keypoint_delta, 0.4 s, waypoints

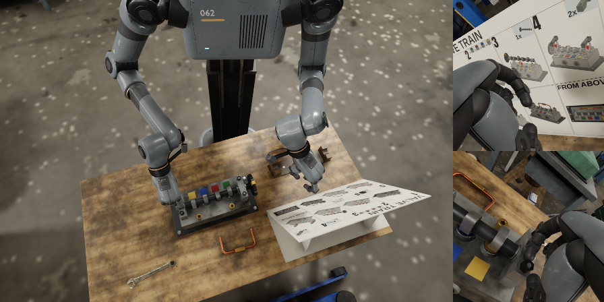R -175 888 246, 1 100 -1, 27 -1 -96, 4, tips 10 32 107, 25 60 110, 6 45 64, -14 43 57. L 243 825 282, 1 100 -3, -76 2 65, 11, tips 17 -27 108, 26 -65 109, 6 -44 75, -13 -40 67. Base. Camera 1819, 0 90 43, 100 0 0

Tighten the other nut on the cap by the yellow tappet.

R500500500497501510502500492t506494500i501506498m500499510r500498508 L500500500497500503504500497t500501500i500500500m500500499r500500500 B500500500
